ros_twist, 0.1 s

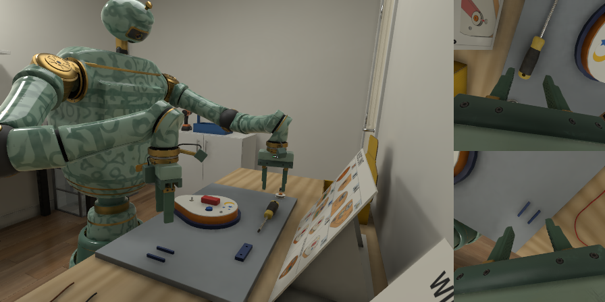R 433 -237 888, 0 0 -100, 80 -60 0, 56. L 596 130 870, 0 1 -100, -98 -19 0, 51. Base. Camera 795 -705 1150, -40 90 -19, 91 42 4

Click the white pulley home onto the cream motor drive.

right_twist: {linear: {x: 0.000, y: 0.000, z: 0.000}, angular: {x: 0.00, y: 0.00, z: 0.00}}
right_gripper: {position: 0.056}
left_twist: {linear: {x: -0.019, y: 0.229, z: 0.012}, angular: {x: 0.02, y: -0.03, z: 1.22}}
left_gripper: {position: 0.060}
cmd_vel: {linear: {x: 0.000, y: 0.000}, angular: {z: 0.00}}
